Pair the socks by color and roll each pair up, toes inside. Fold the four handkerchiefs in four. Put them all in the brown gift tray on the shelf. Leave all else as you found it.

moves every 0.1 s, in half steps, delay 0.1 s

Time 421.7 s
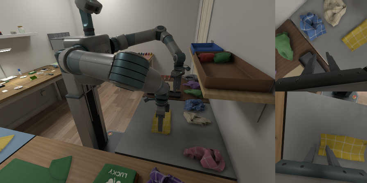C527 R527644402500600500524500597040e490530341 L574627488500600500427500432043e549520559

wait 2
L494500496
R498500500 L485502491500500500503
R500502500 L473506482
R500506500502500500500 L460510475
R500508500 L450514468
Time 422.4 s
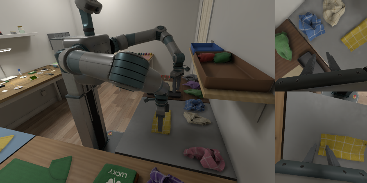C527 R527644402500600500524500597040e490530341 L572627486500600500427500432046e549520558

R498508500504500500500 L441518462
R500508502 L437518460e511504457
R500508502504500500500 L437518458500500500503
R500508504 L437518458
R500508502504502500500 L437520458
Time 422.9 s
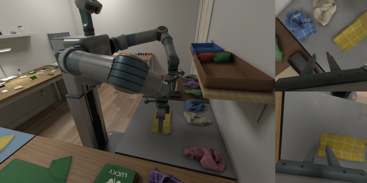C527 R528646402500600502524498597040e489532340 L561631478500600500427500432048e551520551

R500508502 L437520460
R500508502504502498500 L439522458500500500503
R500510502 L441526458
R498510502 L445530456e508524443
R498512500502500500500e504508500 L447532456e508524443
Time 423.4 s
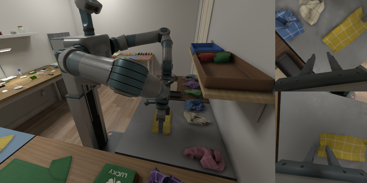C527 R528649402501600505525495597040e489535339 L546637468501600501427501432052e553525538

R498512500504500500500 L449534456498500500504e506528443
R498510500 L455532457
R498510500 L459532463
R498506502 L470522472
R500504502 L481514483
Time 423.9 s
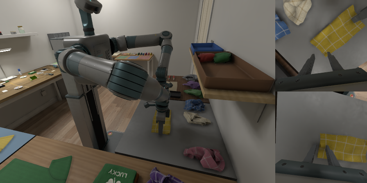C527 R528651402501600507525493597040e488536339 L536645459500600500427500432056e554531527

L489506493
hold
hold
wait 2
R498500500
R498502502
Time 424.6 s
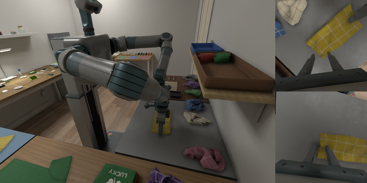C527 R528652402501600507525493597040e489536339 L535646457500600500427500432056e554532525

R498504502
R498506502
hold
R498504500
hold
R498502500502500500500
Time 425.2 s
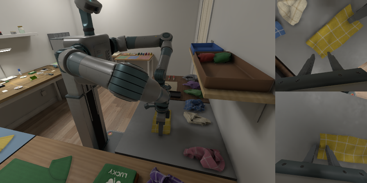C527 R528653402501600506525494597040e489537339 L534646457500600500427500432056e554532525

hold
hold
L498498500
L498500498500502500492
L500502496500506500500
L501506490500514500478
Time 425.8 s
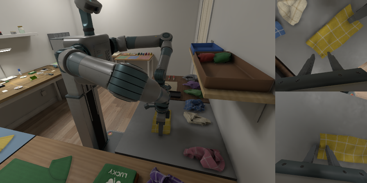C527 R528653402501600507525493597040e488537339 L534646457500600500426500433048e554532525

L505512482500524500500
L506516475502530502482
L508520473502532502500
L506520477500526500500
L505516484498518500500
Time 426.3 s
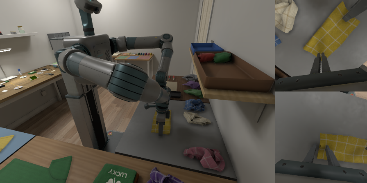C527 R528653402501600507525493597040e488537339 L536649453499600501416500446006e554534520

L503510492498510500500
L502504498500504500500
L500502500500502498503
L498500500500500498503
hold
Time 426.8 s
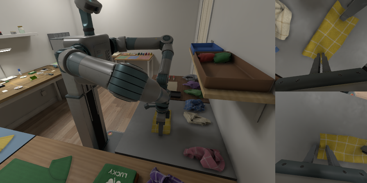C527 R528653402501600507525493597040e488537339 L537652451500600500411500453009e554536518

hold
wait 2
L498500502500500500503
L500502502500500500503
L500504502500500500496e500500494
L500506502
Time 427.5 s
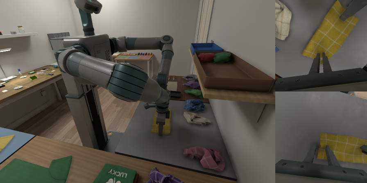C527 R528653402501600507525493597040e488537339 L537652451500600500412500453002e554536518

hold
L498502502
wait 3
L496500504
L495498510
L491498519
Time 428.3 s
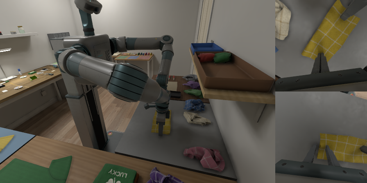C527 R528653402501600507525493597040e488537339 L537653451500600500412500453002e554536518

L488498523
L486498525
L486498525
L486498525
L484500525
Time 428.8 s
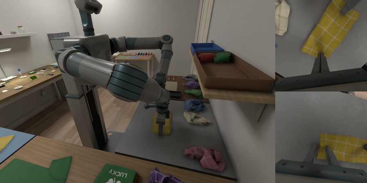C527 R528653402501600507525493597040e488537339 L534653456500600500412500453002e554536522

L488500523
L489498519e502512528
hold
hold
hold
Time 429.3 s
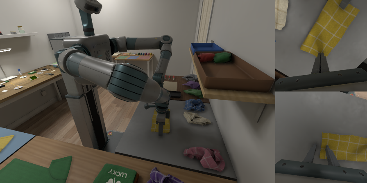C527 R528653402501600507525493597040e488537339 L532653460500600500412500453002e554537526

L500500500500500500500
L500502500
L498506500
L498506502
L498508502
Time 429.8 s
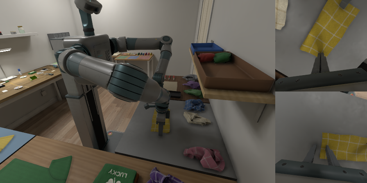C527 R528653402501600507525493597040e488537339 L532653460500600500412500453002e554538526

hold
hold
L498506502
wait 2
L498502502500500500508
L498496502500500500519
L498486502
L498478502500500500513
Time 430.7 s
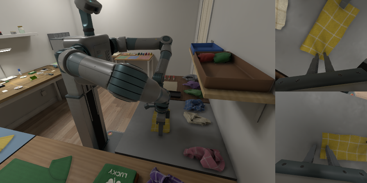C527 R528653402501600507525493597040e488537339 L532653460500600500412500453021e554538526

L498472502
L498470500500500500515
L500472498
L500472498498500500507
L500478498
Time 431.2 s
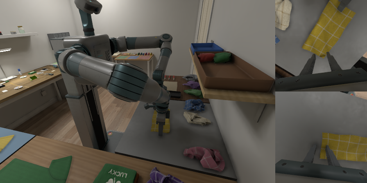C527 R528653402501600507525493597040e488537339 L532647460500600500412500453056e554533528

L500484498
L500490500
hold
hold
hold
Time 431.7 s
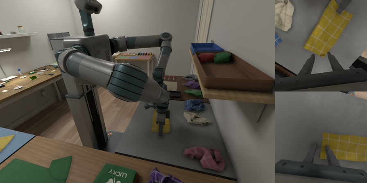C527 R528653402501600507525493597040e488537339 L532645459500600499412499453056e554532528

R498502502500498500493
R498502504
R499502508500500498493
R501502510
R501502512502500500493
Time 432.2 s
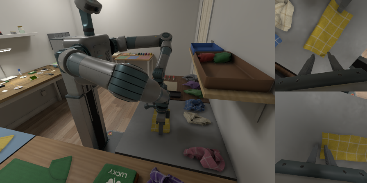C527 R528653402502600506525494597027e489537339 L532645459500600499412499453056e554532528

R501502516
R501500516502500500492
R501500516
R501500512500500500496
R501502510
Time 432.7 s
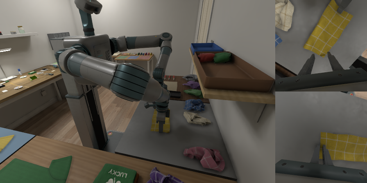C527 R529653405502600507525493597006e490538341 L532645460500600499412499453056e554532528

R501502508
hold
hold
hold
R498498502500498500504 L511492507
R498496502498498500510 L523484516502498500496e499482514
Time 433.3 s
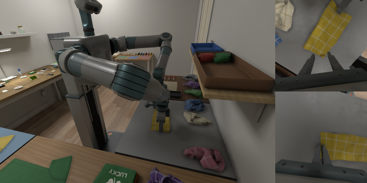C527 R529653406501600507525493597010e491538342 L533644460500600499412499453056e554532529

R498492502494496500500 L544472533502494500500e499470538
R498488502494496500507 L561464544502492500500
R498488504494496500500 L572462553500490500500
R498494504496496500508 L578464557500490500496
R498496506 L580466558500490500500
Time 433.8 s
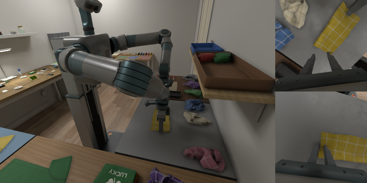C527 R529652406501600503522497598031e493536344 L546637469500600500414500448048e553525541

R496496506498496500505 L580468558500490500500
R496498504 L580468556502490498500
R496500504 L580468556502488498497e487482547
R498504502500498500500 L580466554500488498500e487484543
R498506502 L580466550500490500500
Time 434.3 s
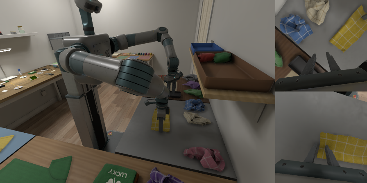C527 R529652407500600503520497598036e494536345 L564631481500600500419500441045e550521554

R500504500 L565470541500492500500
R498504500 L548478531500494500500
R498502500 L525488516
hold
R498500500
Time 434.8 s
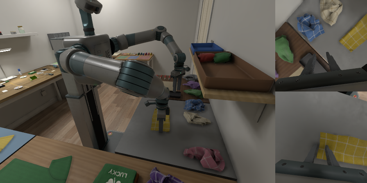C527 R529653407500600503519497598036e494537345 L575627488499600500422499438045e549520559

hold
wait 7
R498502500 L496498500
R498504500
R498504500
R498506500
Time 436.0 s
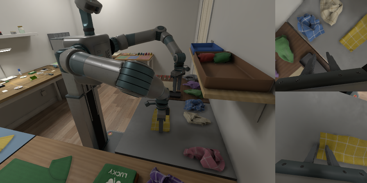C527 R529653407501600503519497598036e494538345 L574627488500600500422500438045e549520559

R498504500
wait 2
R498504500500500500495
R496504502
R496504502500500500494
R498502506
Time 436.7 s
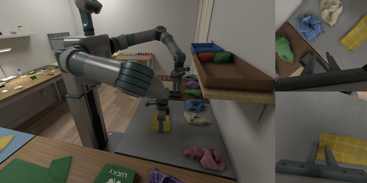C527 R529653408501600503519497598025e494538345 L574627488500600500422500438045e549520559

R498504506500500500491
R499504508
R499504508502500500496
R499502510
R499504508500500500496
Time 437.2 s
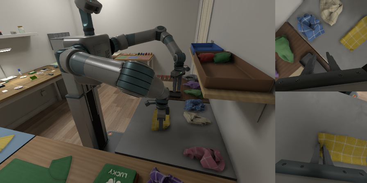C527 R529653409501600504519496598012e494538345 L574627488500600500422500438045e549520559

R499504508
R498504506
hold
hold
hold
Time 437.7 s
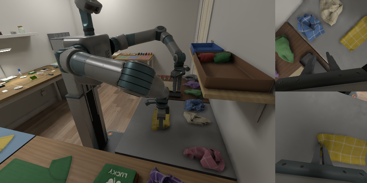C527 R529653410501600503519497598008e495538346 L574627488500600500422500438045e549520559

R498504504502500500497
R498502506
R499502508
R498504504502500500500
hold
R496504500
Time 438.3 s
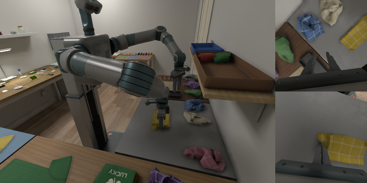C527 R530653411501600505520495598003e495538346 L574627488500600500422500438045e549520559

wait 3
R496498502
R496490504498500500500
R498476506496500500500
R501460510494500500500
R503452514
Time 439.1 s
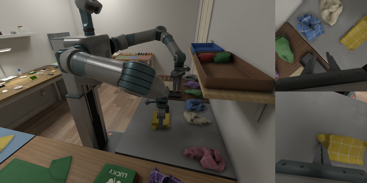C527 R530652412501600504520496598003e495537347 L575627488499600500422500438045e549520559

R503450520500500500500
R504452526506500500500
R504456532512500499500
R507460536514500497500 L498498498
R507460540514500497500
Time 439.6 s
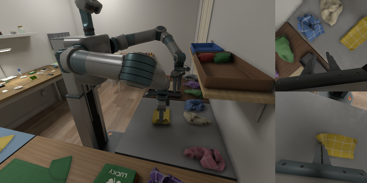C527 R531642417501600505520495598003e496532348 L574627488500600500422500438045e549520559

R507466542510500497500
R509472545e516488521
R510480549e527490536
R512484551498498500500
R510486551
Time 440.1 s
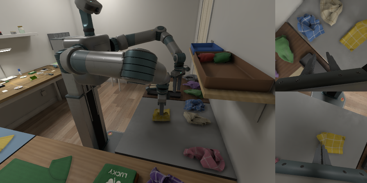C527 R533635427502599512519488597003e499528352 L574627488500600500422500438045e549520559

R509490545496500500500
R507492536
R504494524496500500500
R501496512
hold
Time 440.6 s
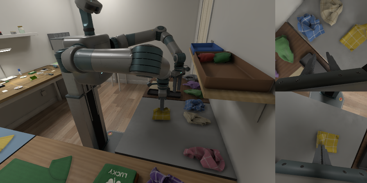C527 R535633435502600509519491598003e504528359 L575627488500600500422500438045e549520559

hold
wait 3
R498500498
R498500496
hold
hold
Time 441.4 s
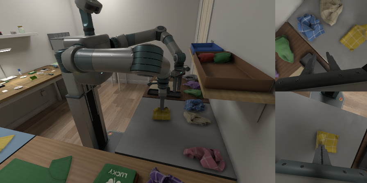C527 R535633436502600508519491598003e504528360 L575627488500600500422500438045e549520559

hold
R498500504498500500500
R501502510496500500500
R503506520492500501500
R506510528488500503500
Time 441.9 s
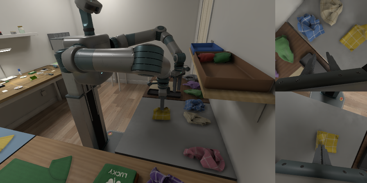C527 R536633437502600507519493598003e505528361 L574627488500600500422500438045e549520559

R507512536484500503500
R509514539482502503500
R507514540482500503500
R509516537482500503500
R509518535484500503500
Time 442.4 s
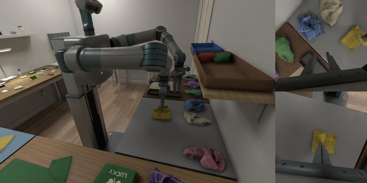C527 R538637445498600493519507598003e513529380 L575627488500600500422500438045e549520559

R506522534484500503500
R506526532484500501500e522520581
R506530530484500501500e518520577
R506532528484500501500
R504534524486500503500
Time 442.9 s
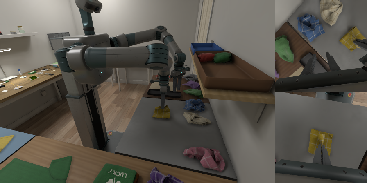C527 R540644453496598481519519596003e518534397 L574627488499600500422500438045e549520559

R503534520490500501500
R503534516
R501530510
R500520506500500500500
R498510502
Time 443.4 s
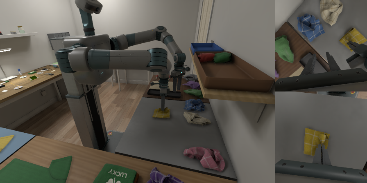C527 R541651456495597477519524595003e519540405 L575627488500600500422500438045e549520559

hold
hold
hold
R498498502502500498505
R500500504506500498513
R500500506512500497500
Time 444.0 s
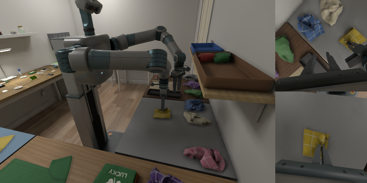C527 R541651457495597477519523595016e519540404 L575627488500600500422500438045e549520559

R501502508518500497511
R501500510520500495500
R501500514520498495513
R501498516520500495500
R501498516518500497506
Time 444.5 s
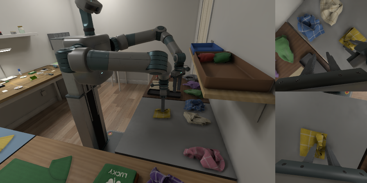C527 R542652459498599490519510598040e518541397 L575627488500600500422500438045e549520559

R501496512516500497500
R499496510514500497500
hold
R498498502
hold
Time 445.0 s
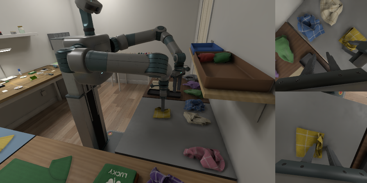C527 R542652462501600500520500598046e517542392 L575627488500600500422500438045e549520559

hold
R496488500
R496476498500500500493
R496460494
R495454486500500500476
R494462468
